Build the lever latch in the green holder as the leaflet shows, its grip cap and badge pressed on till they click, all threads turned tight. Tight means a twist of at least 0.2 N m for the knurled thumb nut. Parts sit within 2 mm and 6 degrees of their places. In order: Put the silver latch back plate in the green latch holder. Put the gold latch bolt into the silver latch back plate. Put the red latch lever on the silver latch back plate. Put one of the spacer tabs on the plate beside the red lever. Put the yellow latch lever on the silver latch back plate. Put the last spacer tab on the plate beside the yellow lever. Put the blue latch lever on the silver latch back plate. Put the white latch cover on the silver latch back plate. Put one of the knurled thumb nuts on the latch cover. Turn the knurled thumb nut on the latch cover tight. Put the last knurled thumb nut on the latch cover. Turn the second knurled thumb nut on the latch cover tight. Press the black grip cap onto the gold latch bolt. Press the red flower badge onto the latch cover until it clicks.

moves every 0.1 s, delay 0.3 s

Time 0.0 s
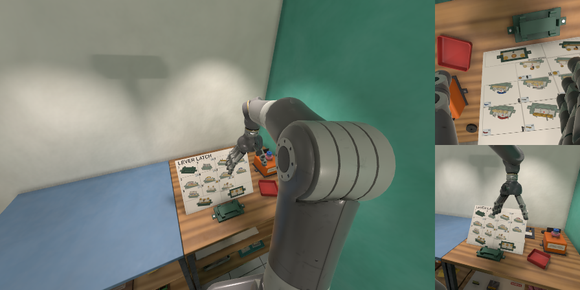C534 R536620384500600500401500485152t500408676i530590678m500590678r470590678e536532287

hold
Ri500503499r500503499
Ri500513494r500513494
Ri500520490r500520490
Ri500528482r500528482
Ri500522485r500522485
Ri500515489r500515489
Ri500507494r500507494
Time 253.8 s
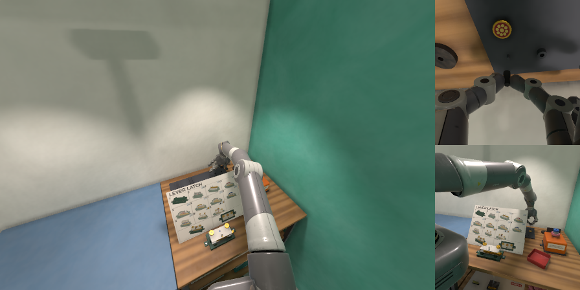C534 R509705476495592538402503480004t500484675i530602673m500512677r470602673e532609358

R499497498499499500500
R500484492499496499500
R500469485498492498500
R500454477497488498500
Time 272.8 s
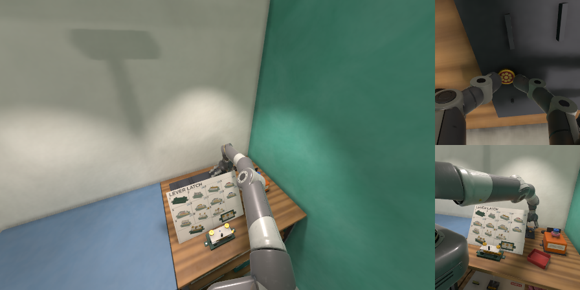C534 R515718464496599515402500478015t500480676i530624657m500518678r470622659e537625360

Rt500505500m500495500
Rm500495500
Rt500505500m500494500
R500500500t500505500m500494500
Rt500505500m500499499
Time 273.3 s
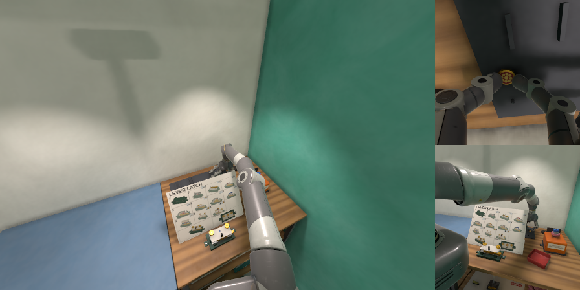C534 R515718464497599515402500478011t500482676i530624657m500516678r470622660e537625360

Rt500501500m500497499
Rt500504498i500498502m500490496r500502498
Rt500508496i500495504m500483493r500498501
Rt500511495i500492506m500479491r500494505
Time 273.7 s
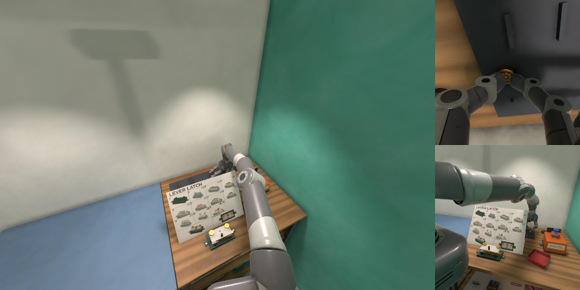C534 R515717464496599515402500479005t500486676i530624657m500513679r470621660e537625360

Ri500492506r500493506
Ri500492506r500494504
Ri500492505r500495503
Ri500492505r500495503
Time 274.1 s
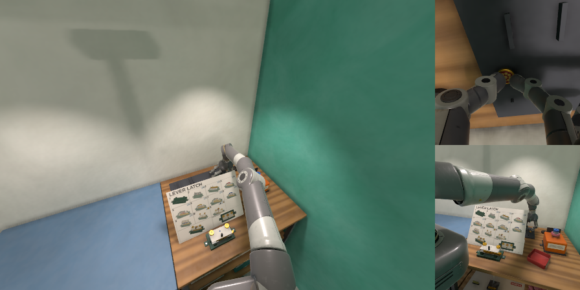C534 R515717464496599515402500478004t500485676i530620661m500513679r470616664e537625360

Ri500492505r500493504
R500500500i500493504r500492505
R500496500i500494504r500493504
R500491500i500494504r500494503
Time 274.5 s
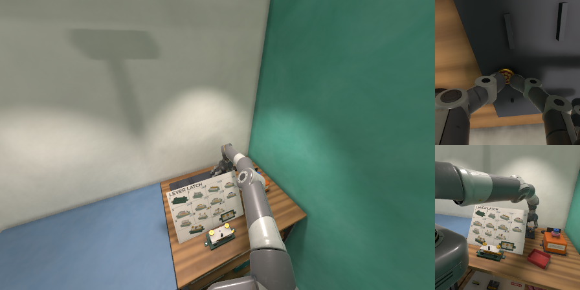C534 R515717464496599515402500478004t500485676i530610667m500513679r470609669e537625360

R500485500i500494503
R500483499i500493504r500497501
R500481498i500494503r500497501
R501479498
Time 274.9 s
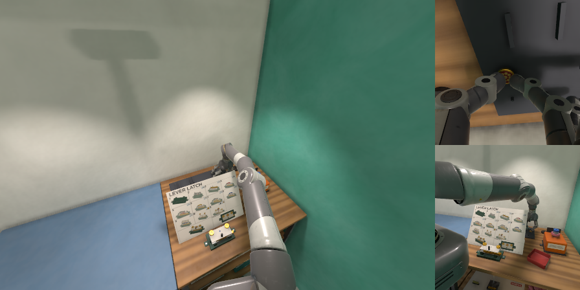C534 R515716464497599515402500478004t500485676i530603672m500513679r470601674e537623360

R501487498r500497501
R500496499
hold
hold
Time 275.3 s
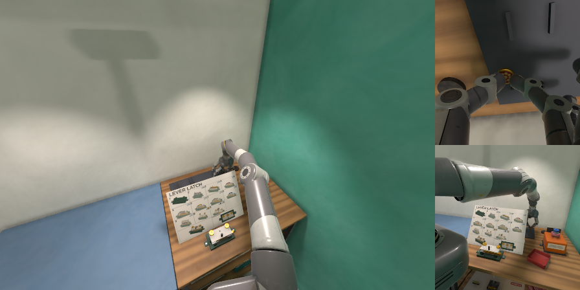C534 R516706464497599516402500479004t500485676i530595676m500513679r470596676e540615359

R507487492499510501500
R513473484498520503500
R520461478497527504500e529457488
R523456473495532505500
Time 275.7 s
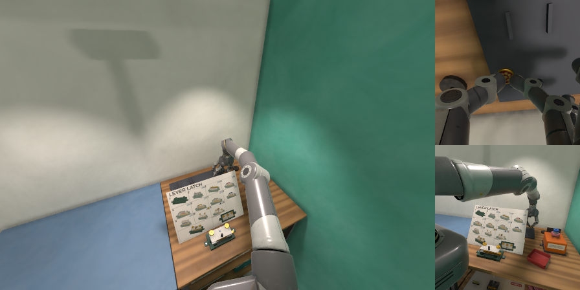C534 R515706463497599515402500479004t500485676i530595676m500513679r470595676e540615359

R523453472495534505500
R523453472495535504500
R524453472495535503500
R523453472495534503500
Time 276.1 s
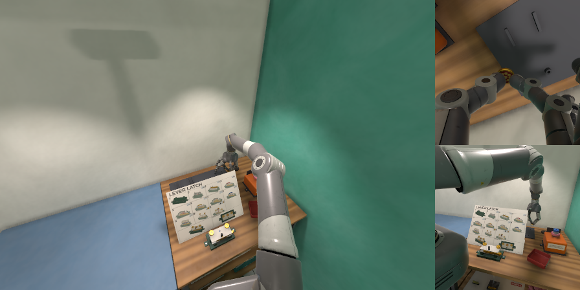C534 R523691454496599513402494518004t500485676i530595676m500513679r470595676e551597354

R521455471494534503500
R520459470494535503500
R515467469495535503500e506471475
R509475467495535502500e503473475
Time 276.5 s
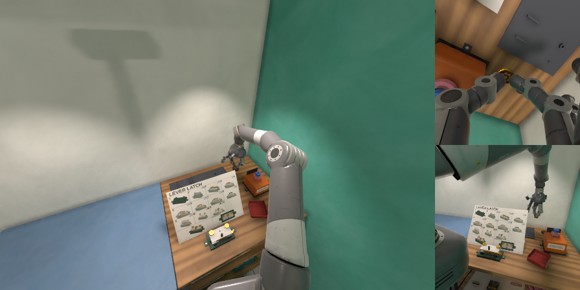C534 R533670442497600509425492566004t500485676i530595676m500513679r470595676e558576343

R503484465494535501500e498474477
R498491464494535501500
R493501462495535501500
R488509460495534500500
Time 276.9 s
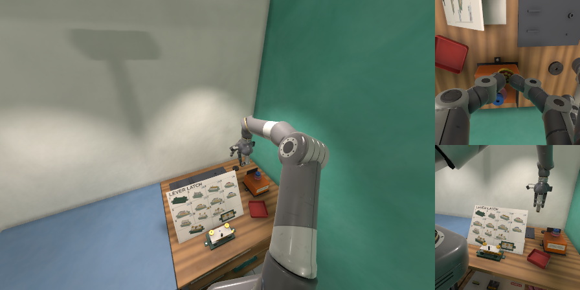C534 R540655428496600504471495595004t500485676i530595676m500513679r470595676e560562331

R483516459495534500500
R478523458495534500500
R476527456495535499500
R474528456495535498500
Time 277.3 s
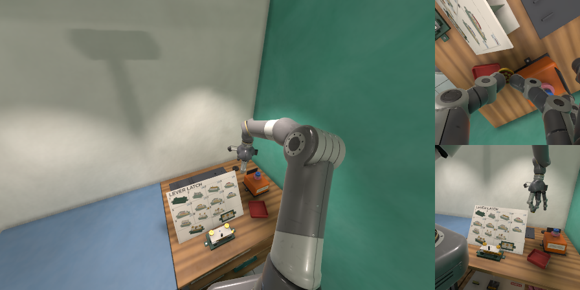C534 R537655411496600499524502597004t500485676i530595676m500513679r470595676e557551321

R474529456495534498500e486492491
R475529456496534498500e487494492
R475529456496535498500
R475529456495535497500
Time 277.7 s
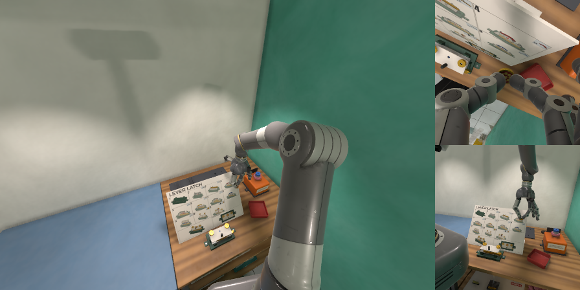C534 R527667392496600494571507570004t500485676i530595676m500513679r470595676e550545314

R474529456495534497500
R475529456496534497500
R478528459496532496500
R480528465497527496500
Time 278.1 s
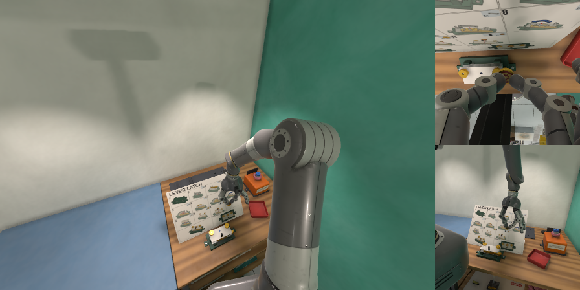C534 R516680372496599490597506523004t500485676i530595676m500513679r470595676e543543312

R487527478498517498500
R495524490499508499500
R499515497
hold
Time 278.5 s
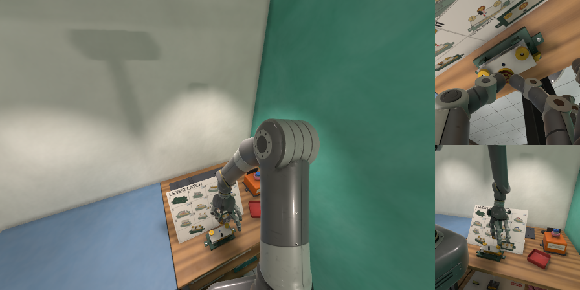C534 R506693354496599486597501475004t500485676i530595676m500513679r470595676e534543314

R499499499500500500500
hold
R500501500
R501506501
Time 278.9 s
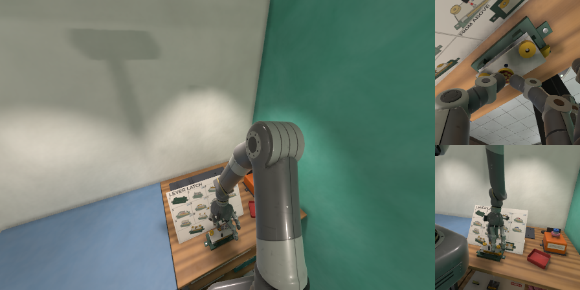C534 R504700351496599485595499468004t500485676i530595676m500513679r470595676e532546318

R501511500e503507510
R501513500
R501513500
R500510499
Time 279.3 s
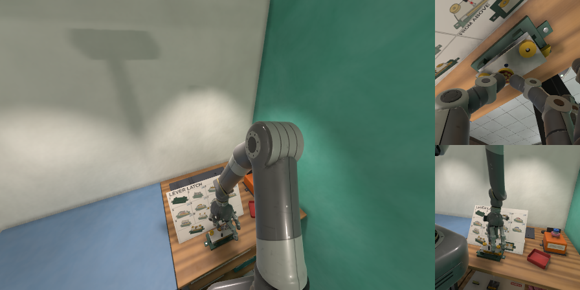C534 R504701351496599485595499468004t500485676i530595676m500513679r470595676e532547319

R500507500
R500504500
hold
hold
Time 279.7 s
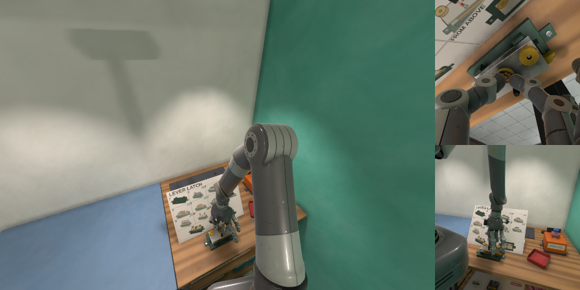C534 R505707351496599485595499468004t500485676i530595676m500512679r470595676e532550323

R500501500
R500500500
hold
R500500499
hold
R501500500
hold
R500500501
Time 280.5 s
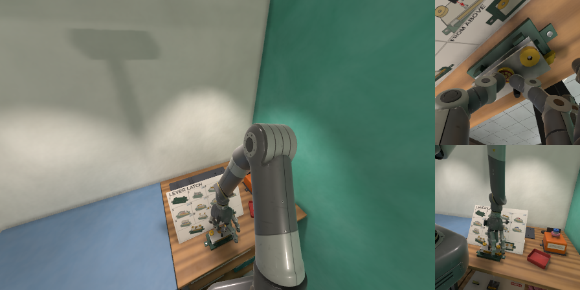C534 R504707351496599485595499468004t500485676i530595676m500512679r470595676e532550323

R500501500
R500503500
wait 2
R500501500
R500500500
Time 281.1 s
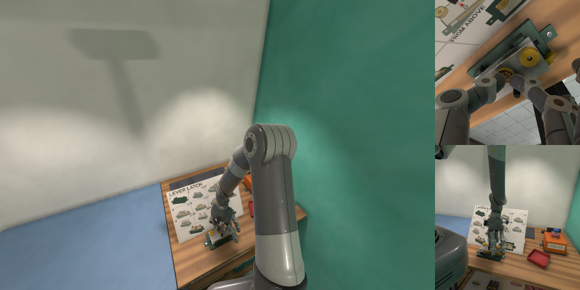C534 R504707351496599485595500468004t500485676i530595676m500512679r470595676e531550324

hold
R499500500
hold
R500500499
hold
R501500499
R501500500
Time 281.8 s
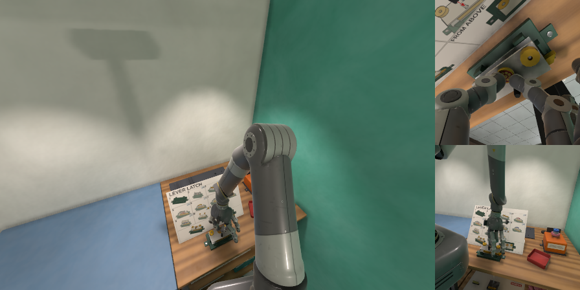C534 R504707351496599485595499468004t500485676i530595676m500512679r470595676e531550323

hold
R501500501
hold
R500500501
hold
R500501500
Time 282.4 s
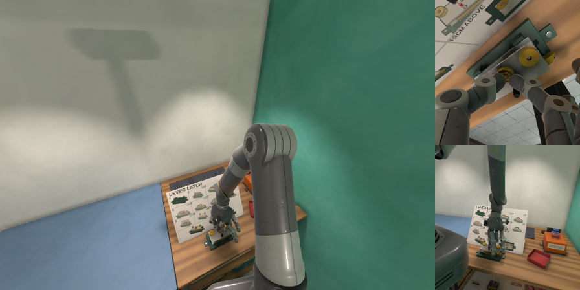C534 R505707351496599485595499468004t500485676i530595676m500512679r470595676e532550324

R500503500
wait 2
R500499500
R500496500
R500493500
R500492499
R500495500
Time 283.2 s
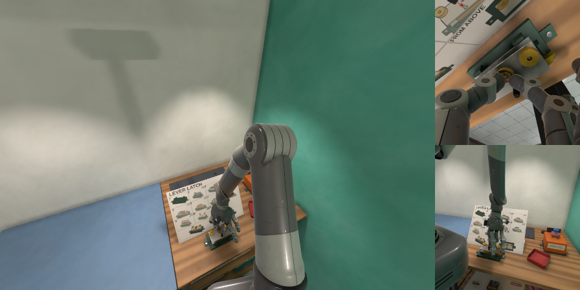C534 R505707351496599485595499468004t500485676i530595676m500512679r470595676e532550323

hold
hold
hold
R500504499500496501500
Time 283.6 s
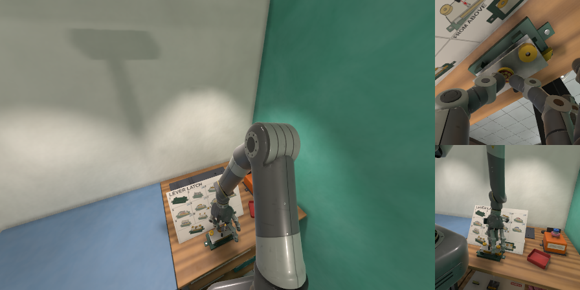C534 R505704351496599485595499468004t500485676i530595676m500512679r470595676e532548321

R500508499500493501500
R500508500500495500500
R500506500500498500500
hold
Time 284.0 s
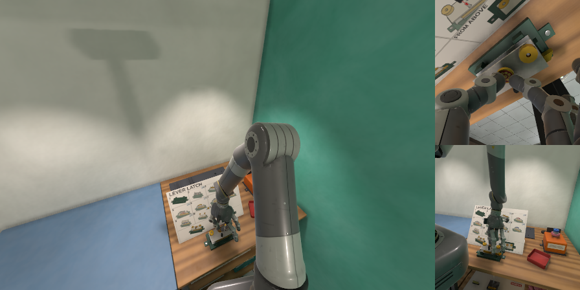C534 R505705351495599485596500471004t500485676i530595676m500512679r470595676e532549322

R500503499
hold
hold
R500501499
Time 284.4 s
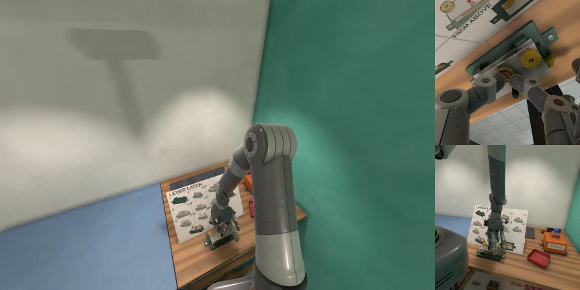C534 R505707351496599485597500475004t500485676i530595676m500512679r470595676e532550324

R500500500
R500500499
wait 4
R500500500
R500501500
R500503500
hold
hold
R500501500
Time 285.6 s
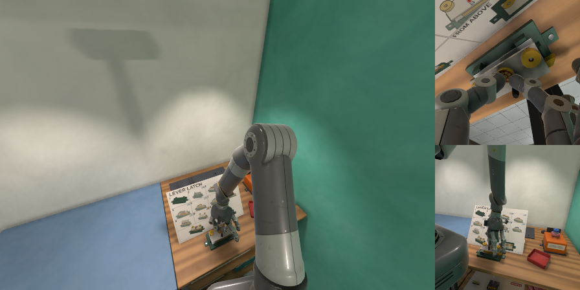C534 R505707351496599485597500475004t500485676i530595676m500512679r470595676e532550324

R500500500
R499500500
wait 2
R500500499
R500500498
hold
R501500499
R501500500
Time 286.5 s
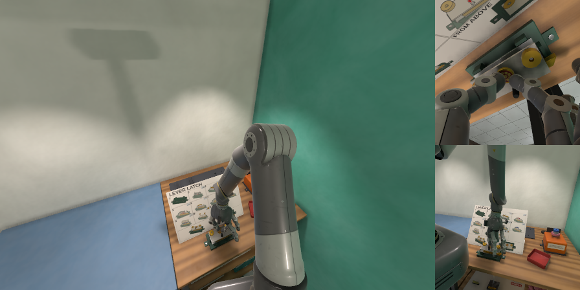C534 R504707351496599485597500475004t500485676i530595676m500512679r470595676e531550324

hold
R500500501
hold
hold
R500501500
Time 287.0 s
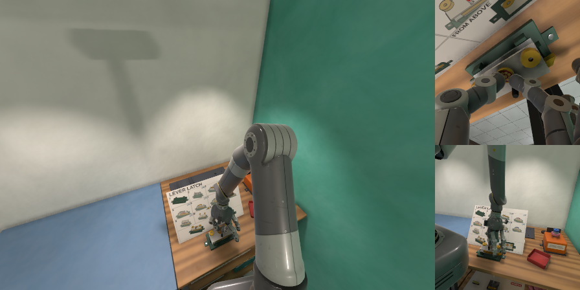C534 R505707351496599485597500475004t500485676i530595676m500512679r470595676e532550324

R500503499
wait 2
R500499499
R500496499
R500493500
R500492500
hold
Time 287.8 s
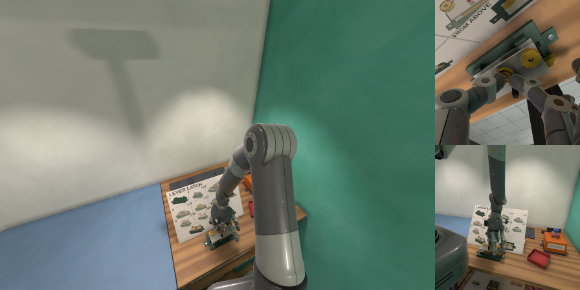C534 R505707350496599485597500475004t500485676i530595676m500512679r470595676e532550323

hold
hold
R500504500
R500507499
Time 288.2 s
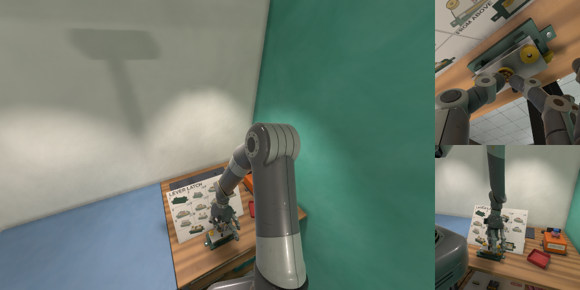C534 R505704350496599485597500475004t500485676i530595676m500512679r470595676e532549321

R500508500
R500506500501500501500
hold
hold
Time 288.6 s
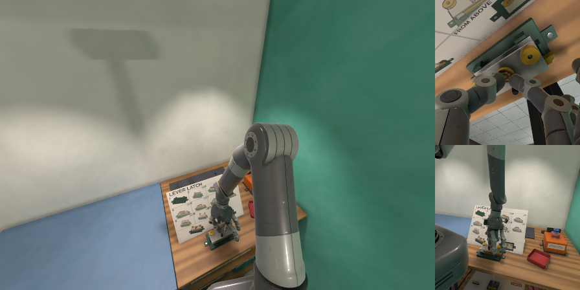C534 R505706350496599485597500475004t500485676i530595676m500512679r470595676e532550323

hold
R500501500
R500500500
hold
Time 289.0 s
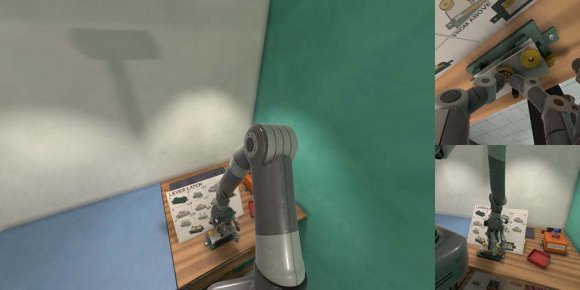C534 R504707350495599486597501475004t500485676i530595676m500512679r470595676e532550323

R500500499
hold
hold
R500500500
hold
R500501500
R500503500
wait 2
R500501500
R500500500
R499500500
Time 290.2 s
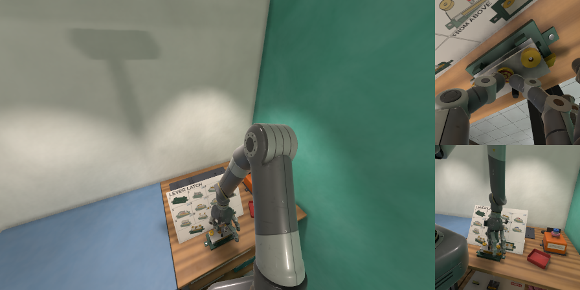C534 R505707350495599486597501475004t500485676i530595676m500512679r470595676e532550324

Re502501501
hold
R499500499
R500500498
hold
